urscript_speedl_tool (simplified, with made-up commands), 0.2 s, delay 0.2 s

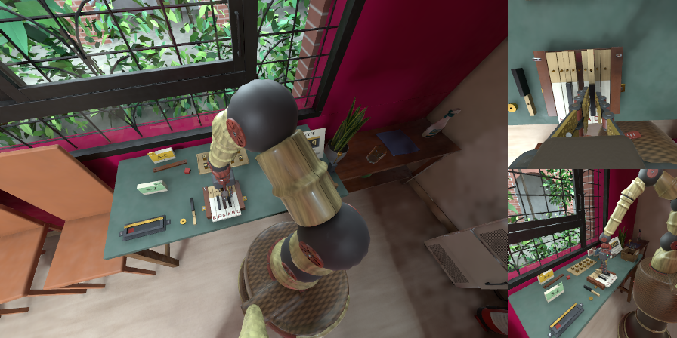R -126 825 381, 0 100 -3, 97 0 26, 12. Base. Camera 905, 0 84 54, 100 0 0

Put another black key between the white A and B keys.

speedl(in_tool([0.001, 0.003, 0.024, 0.00, 0.00, 0.00]), a=5)
rq_move(240)
set_base([0.000, 0.000, 0.00])
